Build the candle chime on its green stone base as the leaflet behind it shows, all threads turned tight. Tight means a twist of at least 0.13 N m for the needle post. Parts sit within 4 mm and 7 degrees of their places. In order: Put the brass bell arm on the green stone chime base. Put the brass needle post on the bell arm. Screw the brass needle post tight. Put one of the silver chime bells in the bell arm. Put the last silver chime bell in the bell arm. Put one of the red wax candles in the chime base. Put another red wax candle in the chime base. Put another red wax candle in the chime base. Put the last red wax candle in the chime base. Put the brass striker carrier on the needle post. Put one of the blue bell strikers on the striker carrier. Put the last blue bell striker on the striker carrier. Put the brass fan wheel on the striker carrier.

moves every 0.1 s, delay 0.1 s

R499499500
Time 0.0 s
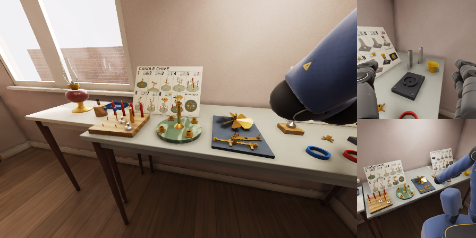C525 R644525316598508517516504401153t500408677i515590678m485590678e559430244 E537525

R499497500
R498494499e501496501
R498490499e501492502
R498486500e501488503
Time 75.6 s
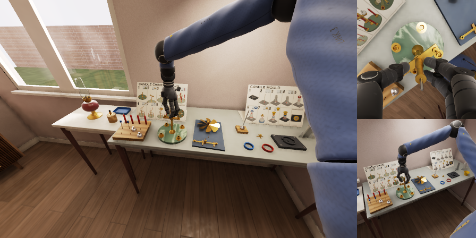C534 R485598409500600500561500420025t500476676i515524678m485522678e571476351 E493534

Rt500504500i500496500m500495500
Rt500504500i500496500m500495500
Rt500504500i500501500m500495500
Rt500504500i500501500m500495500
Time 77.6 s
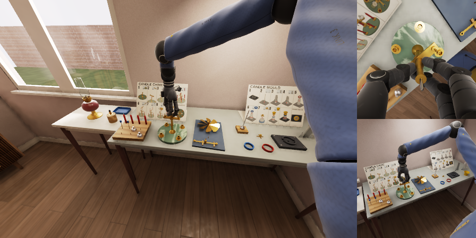C535 R485599409500600500553500415000t500489676i515520678m485498674e572477351 E493534

R500498499500512500500i500477490
R500498499500512500500
R500498499500513500500
R500498498500511500500
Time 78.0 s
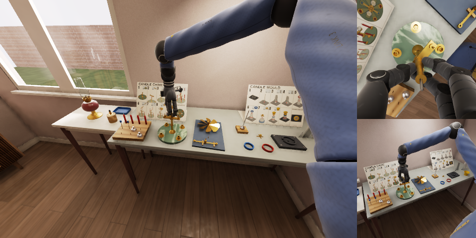C535 R485599410500600501537501407000t500489676i515519678m485498674e573479352 E493534

R500498498500507500500e498501501
R500498498500505500500
R500498498500505500500
R500498498500505500500
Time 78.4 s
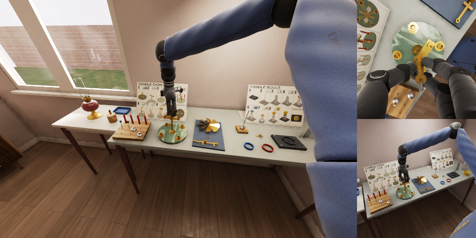C535 R485599410500600500527500404000t500489676i515519677m485498674e573479353 E493534

R500498498500505500500
R500498498500505500500
R500498498500505500500
R500498498500505500500
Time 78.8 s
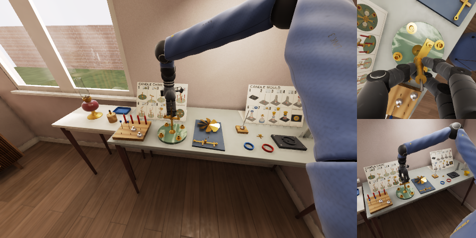C535 R485599410500600500521500402000t500489676i515519677m485498674e573480353 E493534

R500498497500505500500
R500498497500505500500
R500498497500504500500
R500498497500504500500
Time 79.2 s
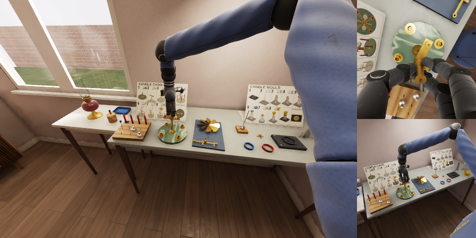C535 R485599410500600500515500401000t500489676i515519677m485498674e574480353 E493534

R500498498500505499500
R500498498500505499500
R499498497500505500500
R499498497500505500500
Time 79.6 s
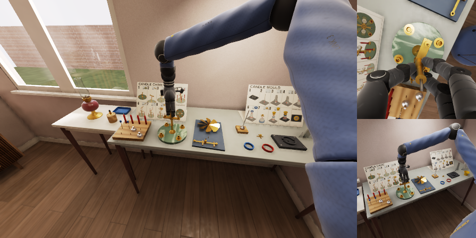C535 R485599410500600501510500400000t500489676i515519677m485498674e574481353 E493534

R500498497500505500500
R499499499500499500500
R499499498500497500500
R499498498
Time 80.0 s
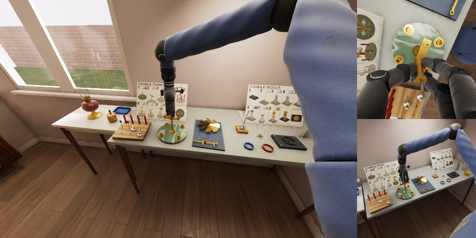C535 R485599411500600500509500400000t500490675i515519677m485498674e574481354 E493534

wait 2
Rt500515493i500487496m500492496
Rt500501500i500499500m500499500
Rt500499500i500501500m500501500
Rt500498500i500503500m500503500
Rt500497499i500504499m500504499
Rt500493500i500507500m500512501
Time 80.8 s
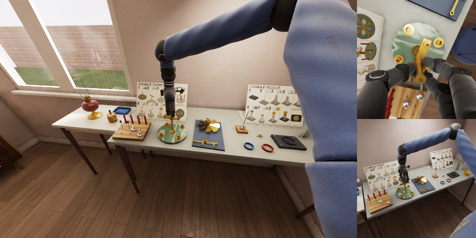C534 R485598411500600500509500400002t500487676i515521678m485500675e574481354 E493534

Rt500485500i500512500m500519502
Ri500508501m500521503
Rt500492500i500503500m500516502
Ri500497500
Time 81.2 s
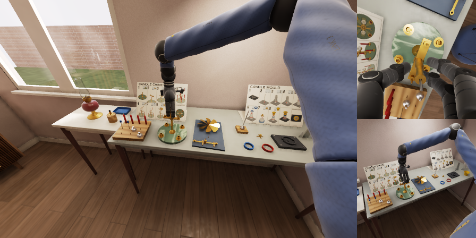C534 R485598411500600500509500400027t500474676i515531678m485516677e574481354 E493534

R499496499i500494500
R499491499i500495500
R499483499
R499475498m500501500
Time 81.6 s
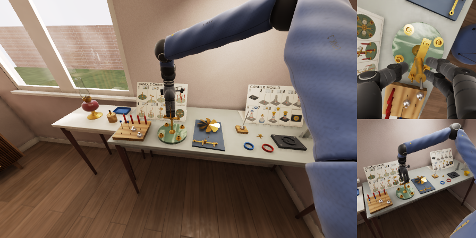C535 R485597411500600501509501400032t500472676i515527678m485525678e574481353 E493534

R499467498
R498458499e494481487
R490463497501493500500e488480487
R476480493503479499500
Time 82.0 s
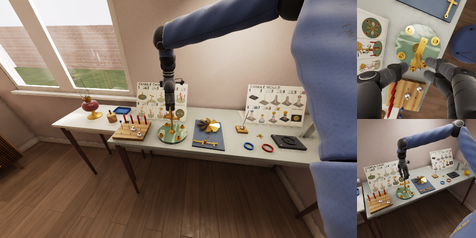C535 R485583410500600501509501400032t500472676i515526678m485526678e573474349 E493534

R467500491505468499500
R466512491505463498500
R471516491505463498500
R473517492506463498500e480496499
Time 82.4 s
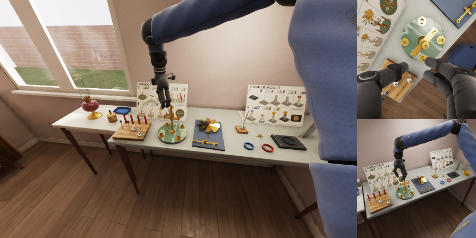C534 R473581408500600507549505413032t500472676i515526678m485526678e564468346 E493534

R475518492506463497500e479496498
R475518492506463496500e477497498
R475518492506463495500e477498498
R476518493506463495500e476498497
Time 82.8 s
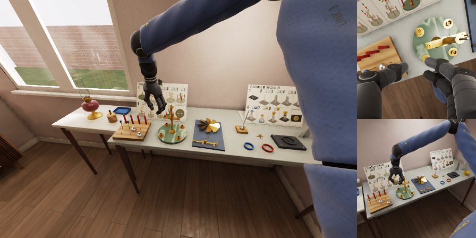C534 R462590405500599515588507454032t500472676i515526678m485526678e553466345 E493534

R477519493506463494500
R477519493506464493500
R476519492507464492500
R476520492507464492500e473504500
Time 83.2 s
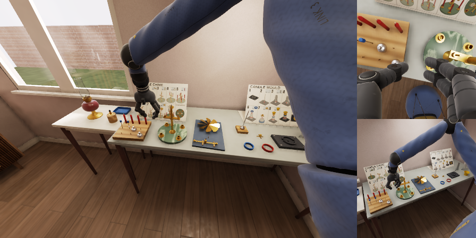C534 R452598403499597523600499508032t500472676i515526678m485526678e541464343 E493534

R476521492506464491500e478512507
R475521493506465490500e473512505
R475520493506469490500
R477517493505473492500e475512503
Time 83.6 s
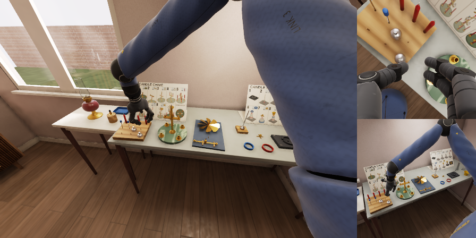C534 R441608401498595531579482558032t500472676i515526678m485526678e529467343 E493534

R481515493504479494500e486518510
R486512495503488496500e488515509
R489507496502495498500
R494502497
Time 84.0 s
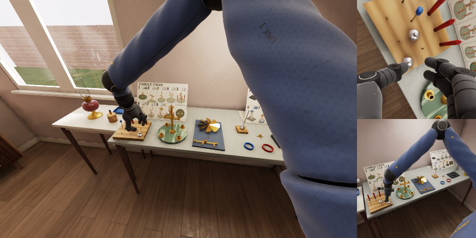C534 R433615399497593536555471578032t500472676i515526678m485526678e520472344 E493534

hold
R500499499
hold
hold
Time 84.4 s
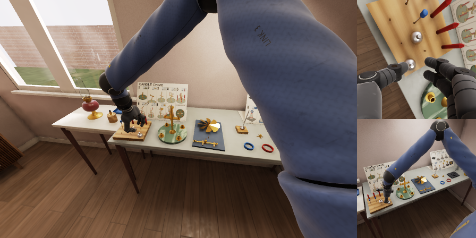C534 R432616398497593537554470578032t500472676i515526678m485526678e519472344 E493534

hold
R500499499
R501499500
hold
hold
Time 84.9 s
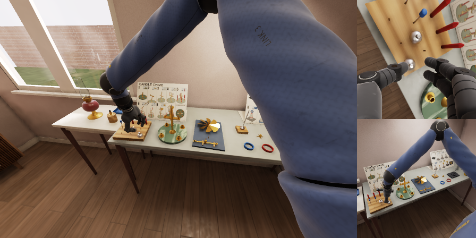C534 R432616399497593537555470578032t500472676i515526678m485526678e519472344 E493534

hold
R498507498500499500500
R498514497
R498517497
R498516498
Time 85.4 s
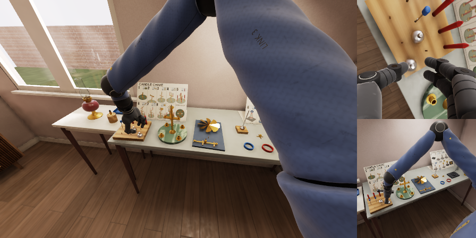C534 R432620398497593537554471579032t500472676i515526678m485526678e518474346 E493534

R499515498
R499512498
R499506499
hold
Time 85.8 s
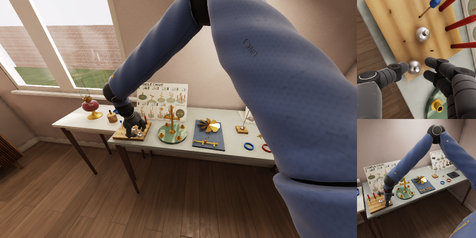C534 R432627398497593537554471579032t500472676i515526678m485526678e516479348 E493534

hold
Rt500503500i500496500m500497500
R500499499t500504500i500495500m500496500
hold
Rt500504500i500495500m500496500
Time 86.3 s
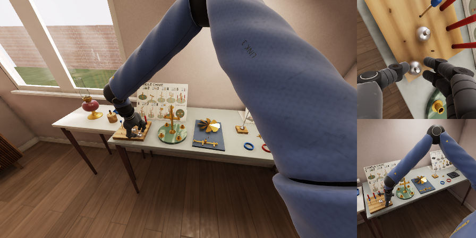C534 R432627398497593537554471579026t500475676i515522678m485523678e516479348 E493534

Rt500504500i500495500m500496500
Rt500504500i500495500m500496500
Rt500504500i500495500m500496500
Rt500504500i500495500m500496500
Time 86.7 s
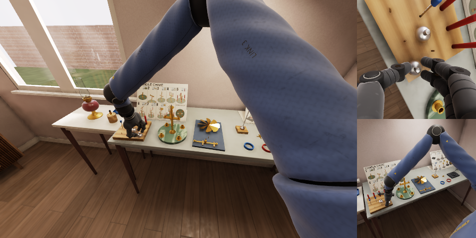C534 R432627398497593537554471579017t500479676i515517678m485519678e517479348 E493534

Rt500504500i500495500m500496500
Rt500504500i500495500m500496500
Rt500504500i500495500m500496500
Rt500501500i500495500m500496500
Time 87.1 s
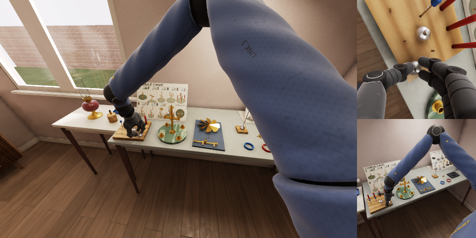C534 R432627398497593537554471579007t500484676i515512678m485515678e516479348 E493534

Rt500498500i500496500m500496500
Rt500499500i500499500m500501500
Rt500504499i500498499m500498499
Rt500507498i500497498m500497498
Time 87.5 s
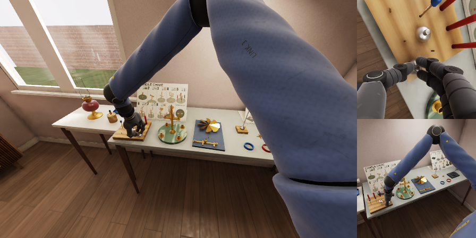C534 R432627398497593537554471579004t500484676i515508678m485512678e516479348 E493534

Rm500497499
Rt500503499
Rm500499500
Rt500501500i500499500m500499500
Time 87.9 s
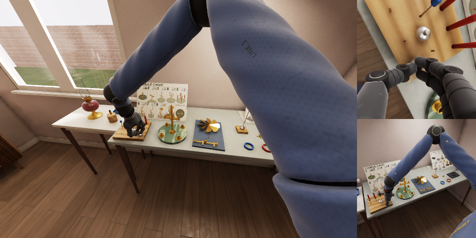C534 R432627398497593537554471579000t500490675i515505676m485510677e516479348 E493534

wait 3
Rm500499500
Ri500499500
hold
hold
Rt500501500
hold
Ri500499500
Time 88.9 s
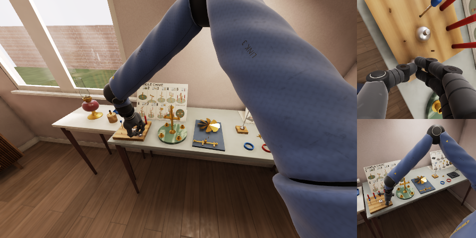C534 R432627398497593537554471579000t500490675i515505677m485509677e516479348 E493534

Rm500499500
Ri500498500
Rt500502500
Rt500502499i500498499m500498499
Rt500503499i500497499
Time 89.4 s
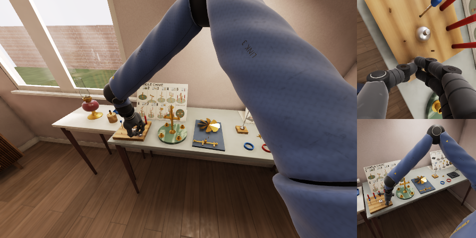C534 R432627398497593537554471579000t500490675i515504677m485509677e516479348 E493534

Rt500504498i500496498m500497499
Rm500497499
hold
Rt500504499
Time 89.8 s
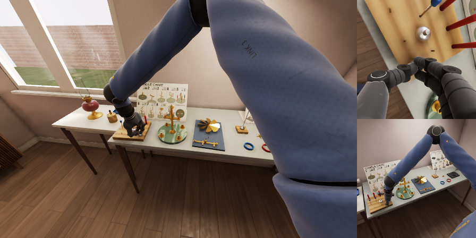C534 R432627398497593537554471579000t500492675i515503677m485506676e517479348 E493534

hold
hold
Rt500502499i500499499m500501500
Rt500494500i500507500m500507501
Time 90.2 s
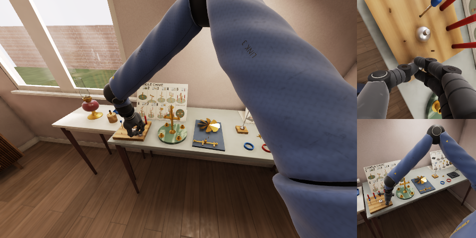C534 R432627398497593537554471579000t500492675i515504677m485506676e516479348 E493534

Rt500486501i500516501m500514502
Rt500483502i500519502m500516502
Ri500514501
Rt500494501
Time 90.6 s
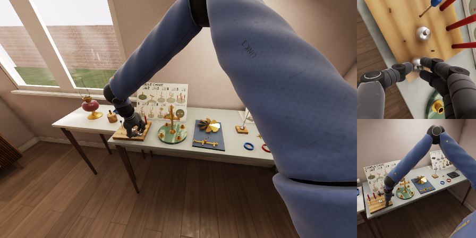C534 R432627398497593537554471579019t500478676i515519678m485520678e517479348 E493534

hold
hold
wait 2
R500492499t500497500i500503500m500503500
R500484499
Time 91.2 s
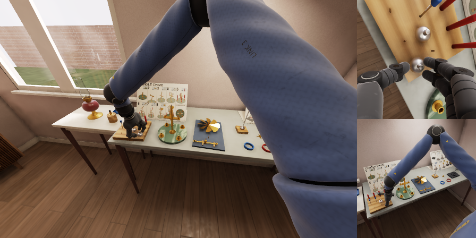C534 R432627398497593537554471579026t500475677i515523678m485524678e517479348 E493534

R499478500t500498500m500502500
R499476500
R499482500
R500489500
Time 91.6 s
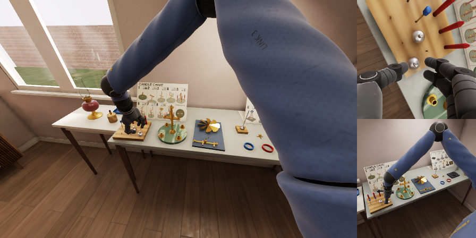C534 R432618398497593537554471579031t500472677i515526678m485526678e519474346 E493534

hold
R499498499
hold
hold
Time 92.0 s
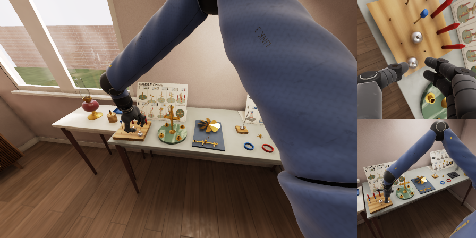C534 R432616398497593537554471579031t500472677i515526678m485526678e520473345 E493534

R499506501
R499513503e494511506
R499517504e493513507
R499516503500500500500e495513507
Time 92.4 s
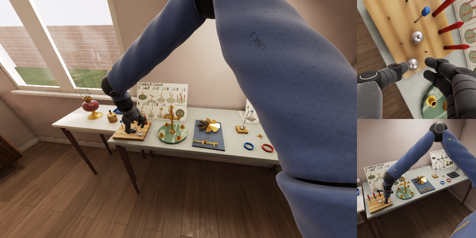C534 R432620400497593537554471579031t500472677i515526678m485526678e518475346 E493534

R499514500e496512507
R499512499e497510506
R499506499
hold
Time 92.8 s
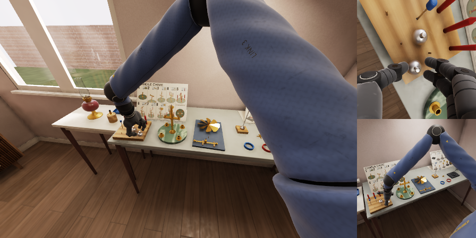C534 R431626400497593536554471579031t500472677i515526678m485526678e516479348 E493534

R500499499
hold
Rt500505500i500496500m500495500
Rm500494500e503506506
R500499500t500506500i500495500
Rt500506500i500495500m500494500e505507507
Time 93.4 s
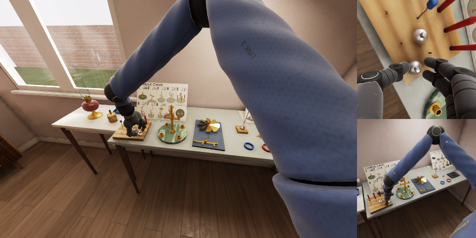C534 R432627400497593536554471579025t500476677i515524678m485523678e517480349 E493534

Rt500505500i500495500m500494500
Rt500505500i500495500m500494500
Rt500505500i500495500m500494500
Rt500505500i500495500m500494500
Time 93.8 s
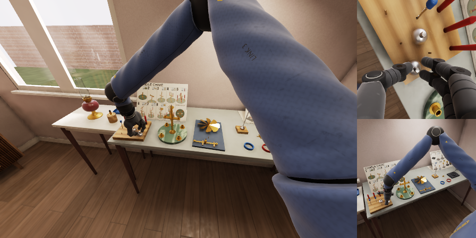C534 R432627400497593536554471579013t500482677i515518678m485516678e518481350 E493534

Rt500501500i500495500m500494500
Ri500495500m500497499
Ri500495500m500499499
Ri500495500
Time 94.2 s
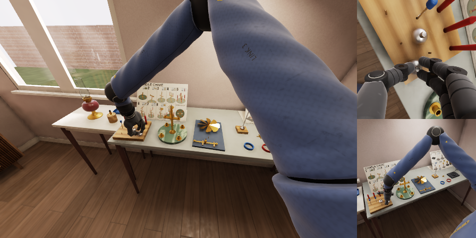C534 R432627400497593536554471579005t500485677i515512678m485511679e518481351 E493534

Rt500502500i500500499m500499500
Rt500506498i500498499m500495499
hold
Rt500505498i500498499m500495498
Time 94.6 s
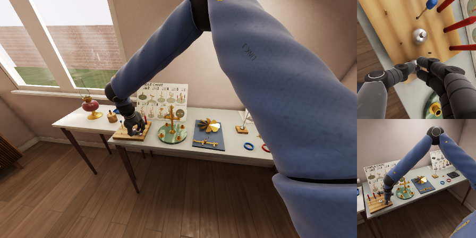C534 R432627400497593536554471579002t500486677i515509677m485510678e518481351 E493534

Rt500504498i500497499m500496498
Rm500497499
Rt500503499i500497499
Rt500503499m500497499
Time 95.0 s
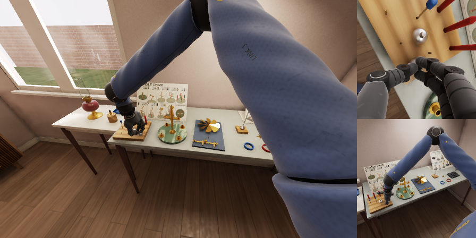C534 R432627400497593536554471579000t500491674i515507676m485506676e518481351 E493534

Rt500504499i500497499
Rt500505498i500497499m500496498
Rt500505498i500496499
Rt500506497m500495498
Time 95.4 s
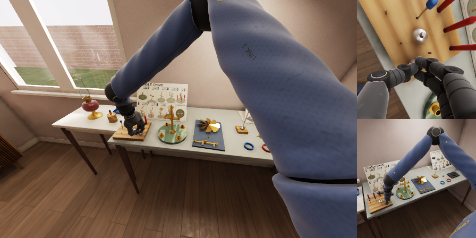C534 R432627400497593536554471579000t500492674i515506676m485505676e518481351 E493534

Rt500505498
hold
Rt500505498i500496498
hold
